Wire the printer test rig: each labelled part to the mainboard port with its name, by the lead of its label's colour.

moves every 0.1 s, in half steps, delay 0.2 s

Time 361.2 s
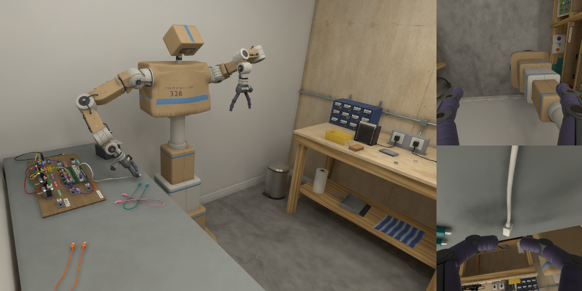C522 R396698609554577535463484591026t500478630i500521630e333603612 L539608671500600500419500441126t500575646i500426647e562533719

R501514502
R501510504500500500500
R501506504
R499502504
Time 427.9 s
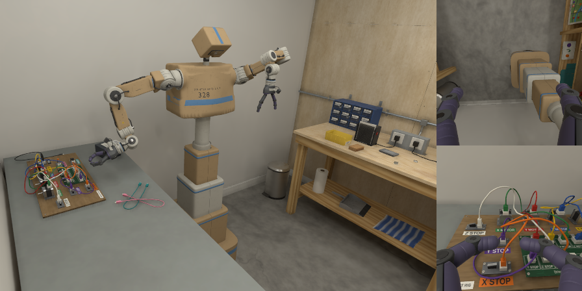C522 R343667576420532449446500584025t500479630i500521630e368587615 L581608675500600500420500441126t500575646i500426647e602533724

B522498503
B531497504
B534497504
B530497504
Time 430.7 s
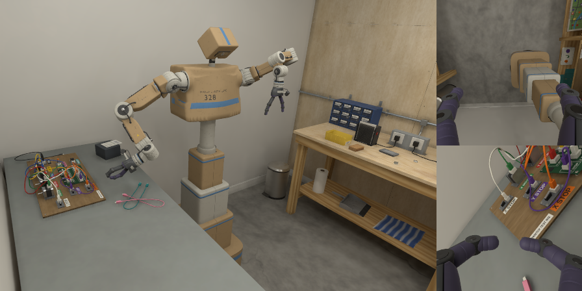C522 R377675551420552469516568572025t500479630i500521630e384608605 L590608662500600500421500439126t500575646i500426647e611533711

R524506485455546464500
R522506487455546464500
R519508488457548467500
R517506490457550467500
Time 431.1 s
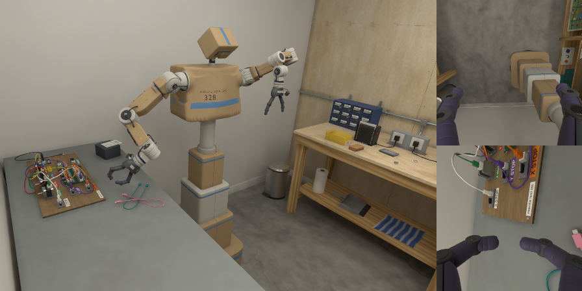C522 R383677548427564476555576535025t500479630i500521630e389616608 L590608662500600500421500439126t500575646i500426647e611533711

R515506489459550467500
R513508489459554467500e542532498
R511508490460554470500
R511508490462556470500
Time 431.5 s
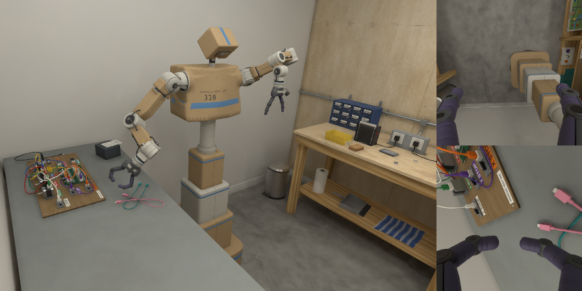C522 R386680545436574481576563488025t500479630i500521630e397623609 L590608662500600500421500439126t500575646i500426647e611533711

R508510492464556470500
R505510495466558469500
R503512497468560471500
R501514496470562470500
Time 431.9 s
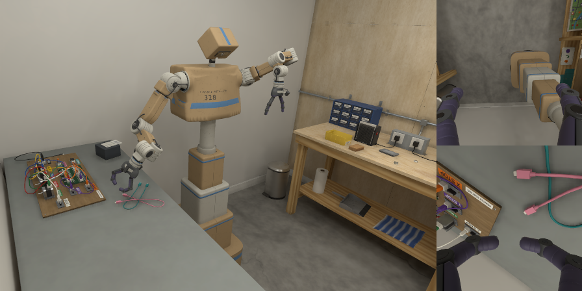C522 R388682543447583485573537443025t500479630i500521630e406629609 L590608662500600500421500439126t500575646i500426647e611533711

R501516496474560471500
R500518500476558473500
R501524502481550479500
R501530502486540482500
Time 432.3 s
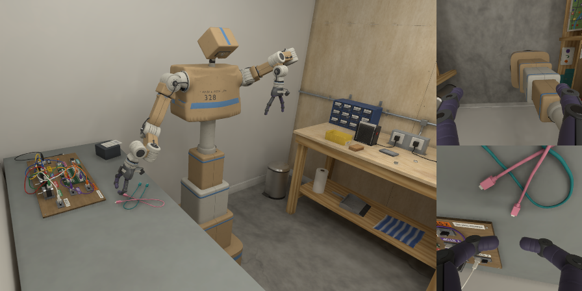C522 R389687542460591489546510411025t500479630i500521630e418633607 L590608662500600500421500439126t500575646i500426647e611533711

R501528502492524490500
R501524502497512495500
hold
R500502502
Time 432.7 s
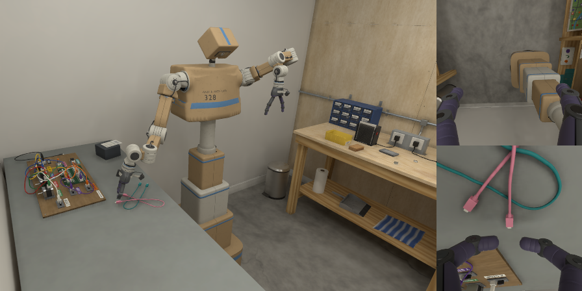C522 R389693542466594491527500404025t500479630i500521630e426634605 L590608662500600500421500439126t500575646i500426647e611533711

hold
hold
R501518504496494507500
R503536505495490511500
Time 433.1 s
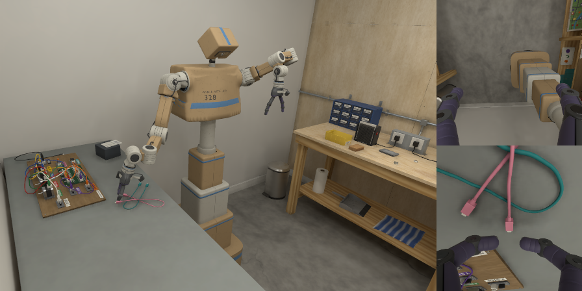C522 R389694542466594491527500404025t500479630i500521630e427634605 L590608662500600500421500439126t500575646i500426647e611533711

R503536505496492509500
R501522502
R501512502
R500506502
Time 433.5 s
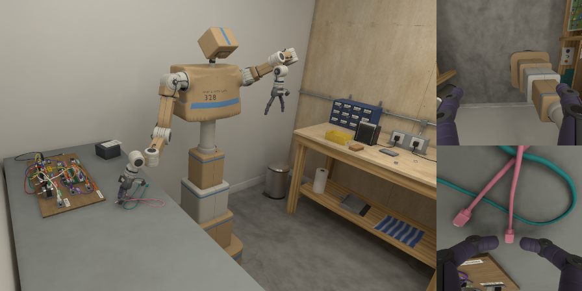C522 R390701542462591487531500405025t500479630i500521630e431636608 L590608662500600500421500439126t500575646i500426647e611533711

R500502502
hold
hold
hold
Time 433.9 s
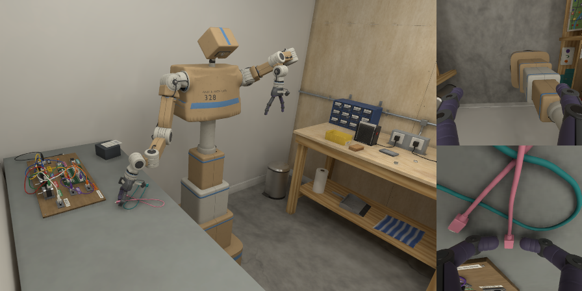C522 R390702542462591487531500405025t500479630i500521630e432636608 L590608662500600500421500439126t500575646i500426647e611533711

Rt500505500i500496500
hold
Ri500496500
Rt500503500i500496500
Ri500496500
Rt500497500i500496500
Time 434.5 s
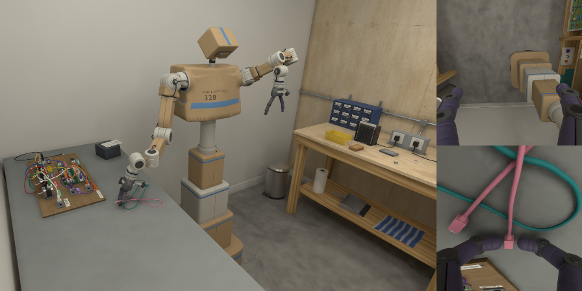C522 R390702542462591487531500405016t500484630i500517630e432637608 L590608662500600500421500439126t500575646i500426647e611533711

Ri500496500
Ri500496500
Ri500496500
Ri500495500
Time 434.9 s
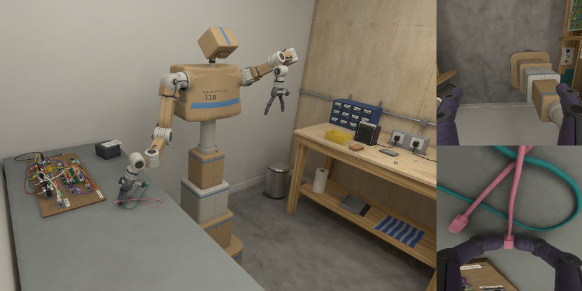C522 R390702542462591487531500405014t500482630i500512630e432637608 L590608662500600500421500439126t500575646i500426647e611533711

Ri500495500
Ri500495500
Rt500505499i500497498
Rt500512495i500488491
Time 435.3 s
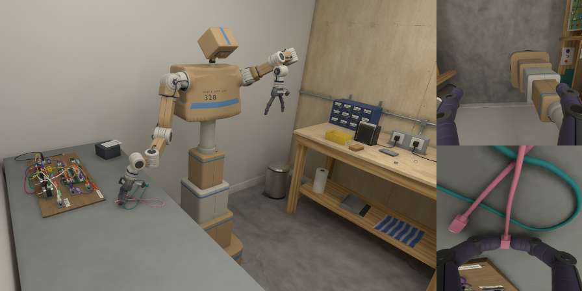C522 R390702542462591487531500405010t500481630i500507631e432637608 L590608662500600500421500439126t500575646i500426647e611533711

Rt500517491i500480484
Rt500517490i500477482
Rt500517490i500476481
hold
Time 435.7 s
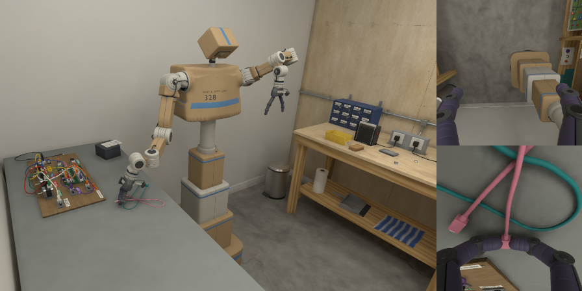C522 R390702542462591487531500405006t500484629i500507630e432637608 L590608662500600500421500439126t500575646i500426647e611533711

hold
R499486504i500475480
R500474502
R498456500494506499500
R497446495486514497500
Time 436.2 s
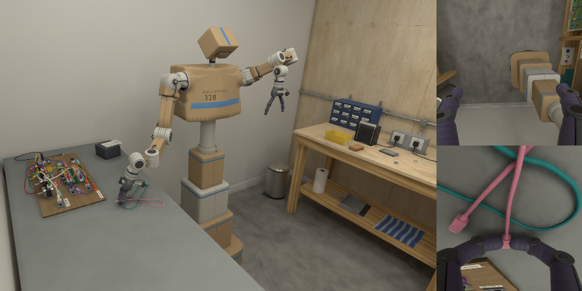C522 R390701542462591487531500405006t500484630i500507630e431637609 L590608662500600500421500439126t500575646i500426647e611533711

R492444490474528496500
R489450485465540493500
R484454488457548491500
R479456493455552491500
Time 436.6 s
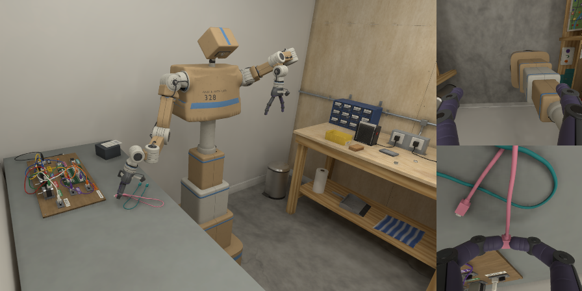C522 R389690540462590480517486403006t500484630i500507630e431637609 L590608662500600500421500439126t500575646i500426647e611533711

R476454498452556492500
R476450498452556492500
R482444500451556490500
R486440499451556490500
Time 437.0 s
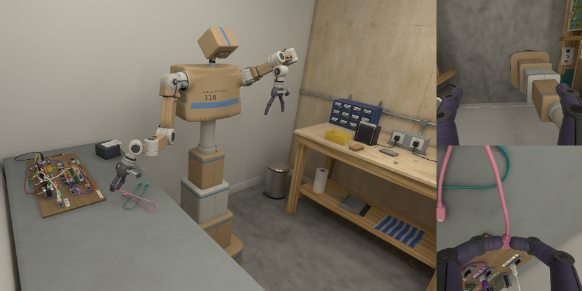C522 R384681538457584467480455413006t500484630i500507630e438638611 L590608662500600500421500439126t500575646i500426647e611533711

R487438501451554490500
R489436503451554490500
R488430507450554487500
R490426508449552489500
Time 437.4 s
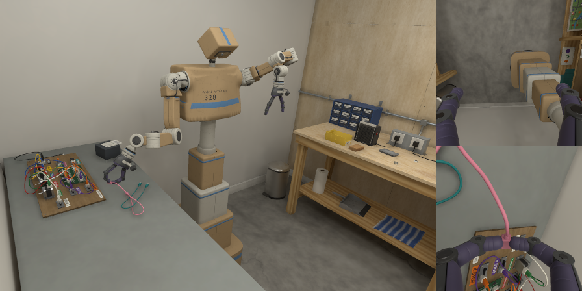C522 R381669537449574457447433448006t500484630i500507630e446637610 L590608662500600500421500439126t500575646i500426647e611533711

R492424508449550489500
R494418509449548491500
R495414513447548491500
R496412516449548491500
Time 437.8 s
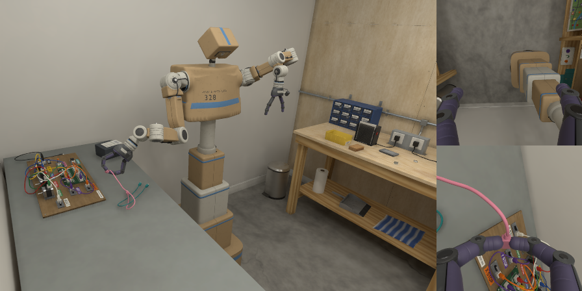C522 R379653538438562453430429499006t500484630i500507630e454635608 L590608662500600500421500439126t500575646i500426647e611533711

R496404517447548491500
R498400518448546493500
R496398524448546495500
R492400531448546495500e552450464
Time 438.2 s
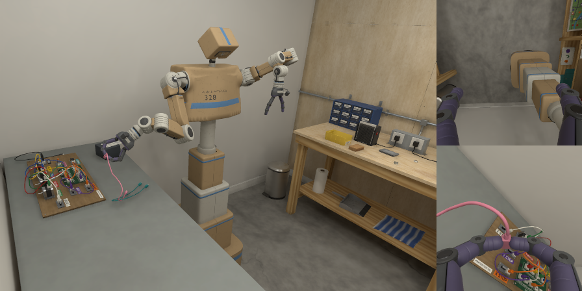C522 R378635541426549455433443547006t500484630i500507630e462629602 L590608662500600500421500439126t500575646i500426647e611533711

R483418543451546496500e545452468
R472436553456548495500e521468474
R458454562457550498500e499484481
R451468566459552498500e488492483
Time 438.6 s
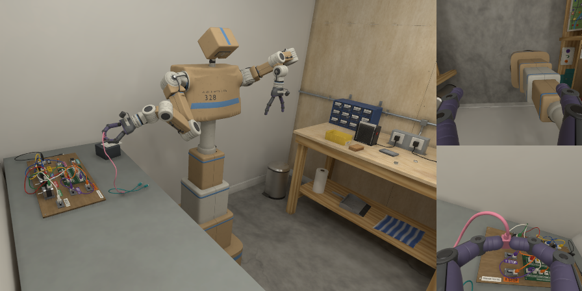C522 R375616549414538466453469583006t500484630i500507630e470620596 L590608662500600500421500439126t500575646i500426647e611533711

R452474570461550501500
R453472575460550503500
R458472578462550503500
R461470581462552505500
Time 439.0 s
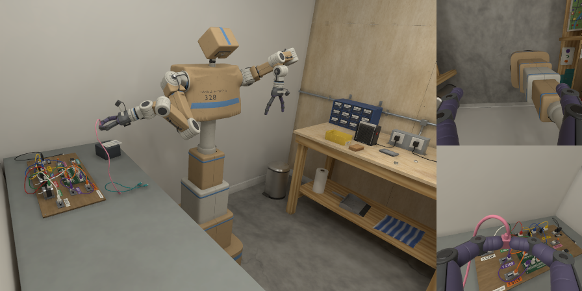C522 R366609563406532488486497599006t500484630i500507630e466619592 L590608662500600500421500439126t500575646i500426647e611533711

R467470583463550507500
R471468585465550508500
R476464589467548510500
R480458596466548512500
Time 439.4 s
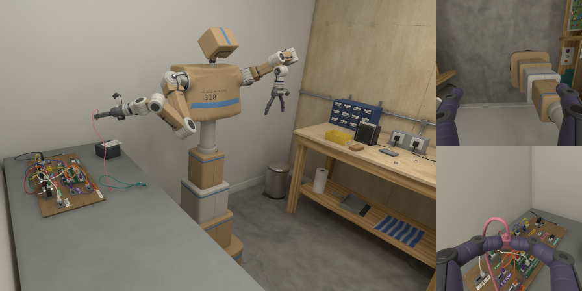C522 R358603580405529514521525595006t500484630i500507630e461615586 L590608662500600500421500439126t500575646i500426647e611533711

R488456600468548515500
R493462595469546515500
R490482572468534513500
R485510537468518513500
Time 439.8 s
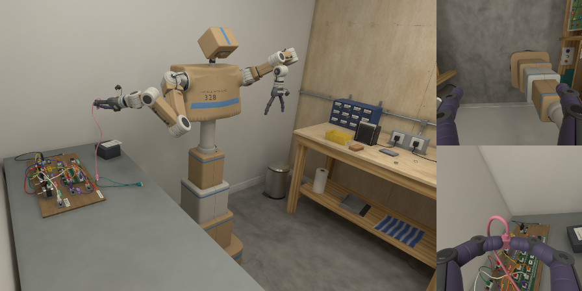C522 R355595600412527539547548574006t500484630i500507630e454611580 L590608662500600500421500439126t500575646i500426647e611533711

R477546494468498511500
R472572464467482508500
R473588460470476503500
R480592474475478500500
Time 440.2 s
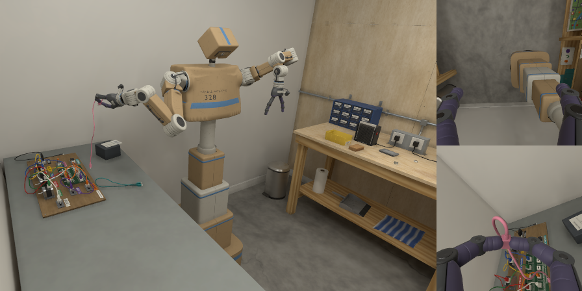C522 R351600605413530539548567556006t500484630i500507630e452615582 L590608662500600500421500439126t500575646i500426647e611533711

R483584510494482499500
R486572542516484502500
R480556549530482505500
R470550536535478507500
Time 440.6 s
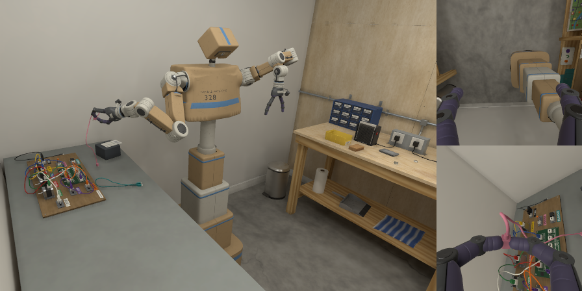C522 R347619602408532524540573555006t500484630i500507630e453628597 L590608662500600500421500439126t500575646i500426647e611533711

R460556511535470507500
R453568490532462504500
R455584491528462497500e461536631
R459594500527464492500e456522627
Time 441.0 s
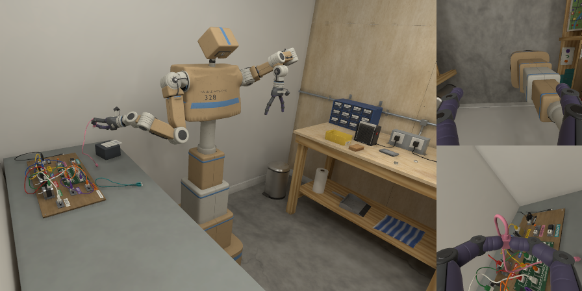C522 R340631606403522513524558577006t500484630i500507630e450640621 L590608662500600500421500439126t500575646i500426647e611533711

R456588503529464493500
R451582500532462498500
R447574497533458502500
R448566495532454504500
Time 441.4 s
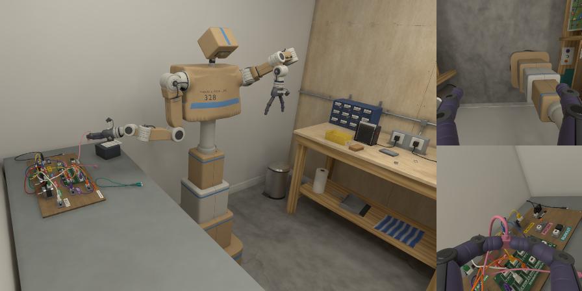C522 R330649605403525494504540592006t500484630i500507630e440643645 L590608662500600500421500439126t500575646i500426647e611533711

R447564497533450502500
R449562498531448499500
R453552499528450497500
R455544499526450496500
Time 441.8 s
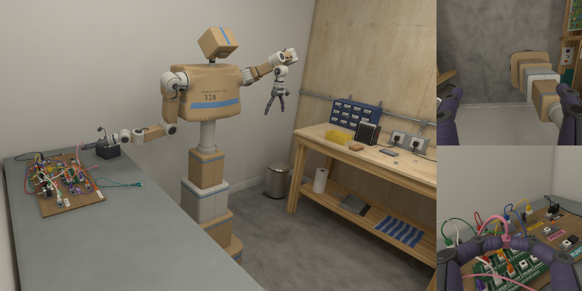C522 R319664605409527470474517595006t500484630i500507630e426638661 L590608662500600500421500439126t500575646i500426647e611533711

R461540501522454495500
R468544506518458492500
R480550507512470493500
R488552505508484494500
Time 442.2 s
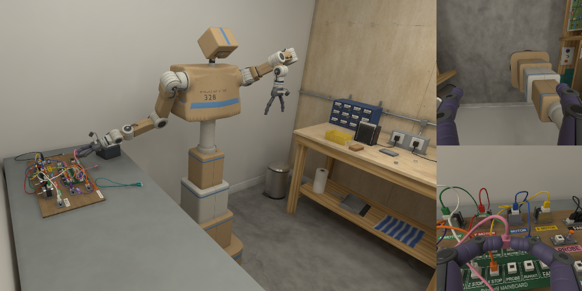C522 R311674605423537448445502584006t500484630i500507630e409630669 L590608662500600500421500439126t500575646i500426647e611533711

R498542501503494497500
R500530500
R502514500
hold
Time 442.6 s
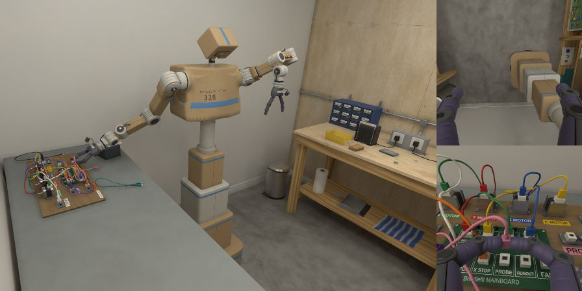C522 R309685606430542442436500577006t500484630i500507630e403628665 L590608662500600500421500439126t500575646i500426647e611533711

hold
hold
hold
R500498500
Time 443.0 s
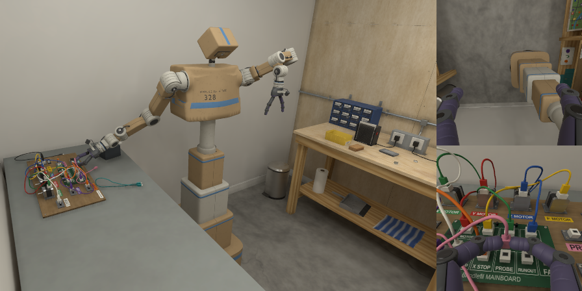C522 R309686606430542442436500577006t500484630i500507630e403629665 L590608662500600500421500439126t500575646i500426647e611533711

R498498500
R498498500
hold
hold
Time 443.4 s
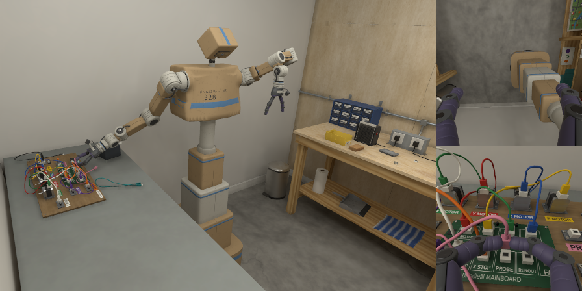C522 R309686605430542442436500577006t500484630i500507630e403629665 L590608662500600500421500439126t500575646i500426647e611533711

hold
hold
hold
R501512502501500502500
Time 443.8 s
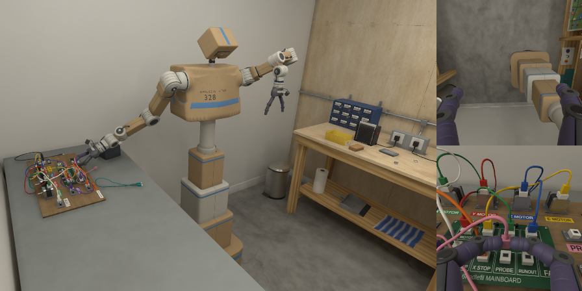C522 R309686605430542442436500577006t500484630i500507630e403629665 L590608662500600500421500439126t500575646i500426647e611533711

R501524502503502505500
R501522502
R502512500
R500508500
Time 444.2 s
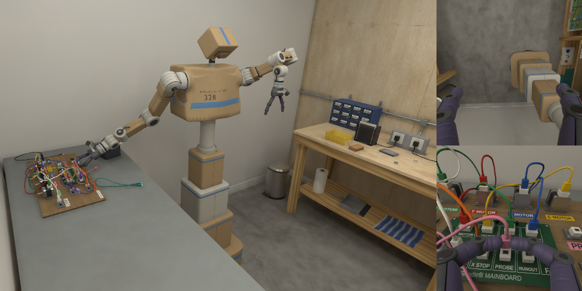C522 R309689605429541443437498578006t500484630i500507630e403630662 L590608662500600500421500439126t500575646i500426647e611533711

R500504502
R500502502
R500504502
R500504502500500498500
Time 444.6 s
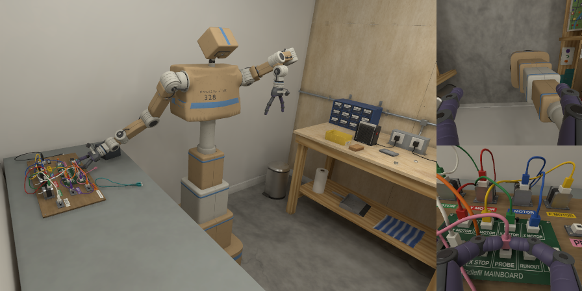C522 R309691605428541443437498578006t500484630i500507630e403630661 L590608662500600500421500439126t500575646i500426647e611533711

R500506502
R500506502503500497500
R500508502505500495500
R498510500506500493500
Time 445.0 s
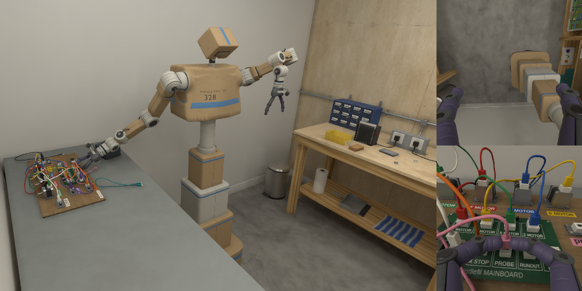C522 R309691605429541443437498578006t500485630i500507630e402630661 L590608662500600500421500439126t500575646i500426647e611533711

R498510500506500493500
R498510500506500493500
R496512499506500493500
R496514499506502493500
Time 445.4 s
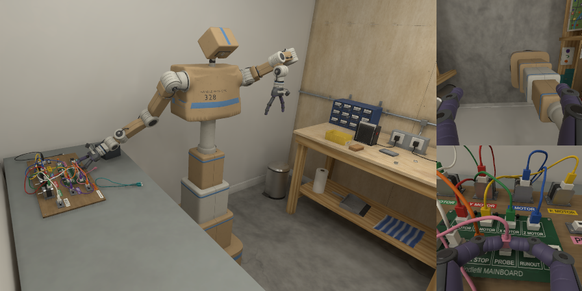C522 R309692605430546444437498577006t500485629i500507630e401629661 L591608662500600500421500439126t500575646i500426647e611533711

R496516499506502493500
R496518499506502493500
R496518499i500476482
R497520497503500495500
